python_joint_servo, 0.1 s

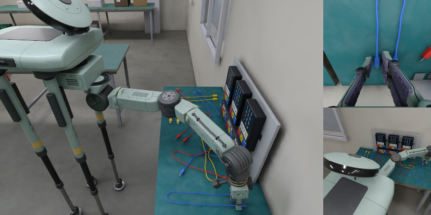R joints 5 97 97 49 -89 -83 -59, 873 -327 34, 20 2 -98, -10 100 0, 22. Torso joints 617. Base. Camera 673 -767 777, -15 79 -59, 99 17 -2
arm.servo_j([0.081, 1.686, 1.687, 0.855, -1.562, -1.453, -1.035])
arm.gripper.move(0.022)
torso.move(0.617)
base.move(0.000, 0.000, 0.000)

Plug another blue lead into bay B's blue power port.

arm.servo_j([0.082, 1.671, 1.689, 0.854, -1.551, -1.441, -1.043])
